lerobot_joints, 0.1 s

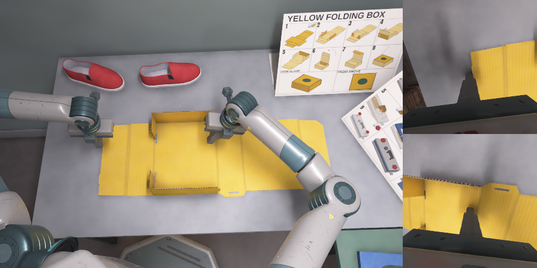R joints 72 21 -79 92 -92 81 44, 582 16 16, -14 31 -94, 39 -86 -34, 0. L joints 96 66 -114 131 80 -83 91, 419 372 18, -6 14 -99, 41 -90 -15, 0. Torso joints 647. Base. Camera 200 -139 1080, 34 17 -93, 39 -92 -3
{"right_j1.pos": 72.3, "right_j2.pos": 21.4, "right_j3.pos": -79.1, "right_j4.pos": 92.5, "right_j5.pos": -92.5, "right_j6.pos": 80.8, "right_j7.pos": 44.0, "right_grip.pos": 0, "left_j1.pos": 96.2, "left_j2.pos": 65.8, "left_j3.pos": -114.1, "left_j4.pos": 131.3, "left_j5.pos": 79.6, "left_j6.pos": -83.2, "left_j7.pos": 90.8, "left_grip.pos": 0, "t1.pos": 647.3, "forward.pos": 0.0, "left.pos": 0.0, "turn_left.pos": 0.0}

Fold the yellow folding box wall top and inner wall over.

{"right_j1.pos": 71.8, "right_j2.pos": 21.3, "right_j3.pos": -79.4, "right_j4.pos": 92.4, "right_j5.pos": -92.8, "right_j6.pos": 80.5, "right_j7.pos": 44.0, "right_grip.pos": 0, "left_j1.pos": 98.2, "left_j2.pos": 66.2, "left_j3.pos": -112.3, "left_j4.pos": 132.2, "left_j5.pos": 82.1, "left_j6.pos": -83.9, "left_j7.pos": 90.8, "left_grip.pos": 0, "t1.pos": 647.0, "forward.pos": 0.0, "left.pos": -0.1, "turn_left.pos": 0.0}
